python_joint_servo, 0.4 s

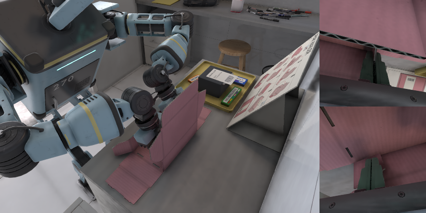R joints 123 20 -90 94 -112 79 -103, 601 -38 804, 38 8 -92, 1 100 9, 0. L joints 128 33 -104 114 46 -78 94, 587 126 795, 64 5 -77, -7 100 1, 2. Torso joints 277. Base. Camera 851 -364 1372, -47 58 -67, 80 60 -4
right.servo_j([2.145, 0.357, -1.575, 1.637, -1.959, 1.375, -1.791])
right.gripper.move(0.000)
left.servo_j([2.229, 0.574, -1.809, 1.993, 0.809, -1.363, 1.635])
left.gripper.move(0.002)
torso.move(0.277)
base.move(0.000, 0.000, 0.000)

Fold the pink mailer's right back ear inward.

right.servo_j([2.096, 0.569, -1.510, 1.801, -1.870, 1.285, -1.852])
right.gripper.move(0.005)
left.servo_j([2.218, 0.569, -1.818, 1.975, 0.817, -1.348, 1.619])
left.gripper.move(0.000)
